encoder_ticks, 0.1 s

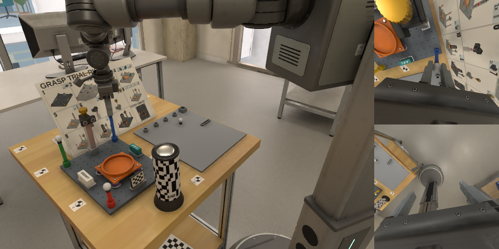R joints 134 35 -89 141 -76 42 -159, 329 -203 489, 0 0 -100, 0 -100 0, 110. L joints 88 69 -112 79 -66 3 10, 448 603 155, 0 0 -100, 100 -2 0, 20. Torso joints 943. Base. Camera -428 604 601, 80 -28 -53, -34 -94 -1
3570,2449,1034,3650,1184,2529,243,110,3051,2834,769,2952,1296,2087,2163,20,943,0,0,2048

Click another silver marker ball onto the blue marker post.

3570,2449,1035,3650,1184,2530,243,110,3050,2834,769,2952,1298,2087,2163,33,943,0,0,2048
